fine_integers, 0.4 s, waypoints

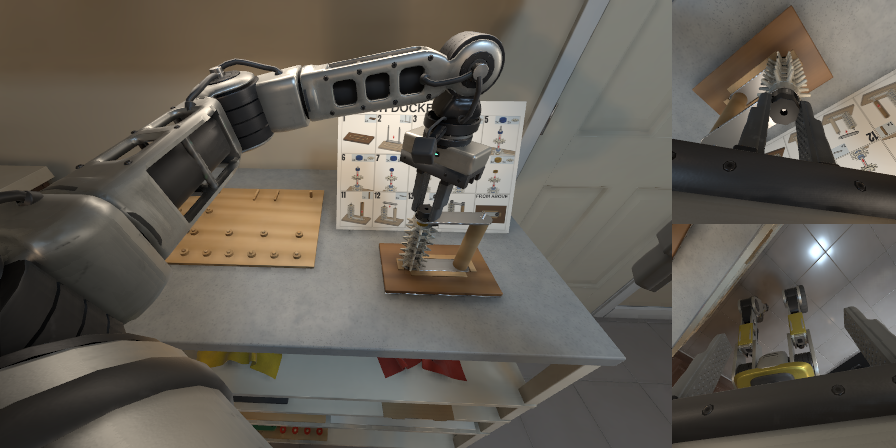R 319 -121 289, 0 0 -100, 0 -100 0, 110. L 483 122 162, 0 0 -100, 27 96 0, 25. Base. Head 35 40. Camera 110 49 417, 63 44 -64, 57 -82 0
31918,-12136,28864,-31415,-1,1,11000,48265,12200,16161,4343,31085,-24,2506,0,0,0,6123,6965

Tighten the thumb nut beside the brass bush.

31892,-12119,28839,-31415,-2,2,11000,48255,12214,16162,4359,31075,-34,3605,-1,-3,-1,6118,6967
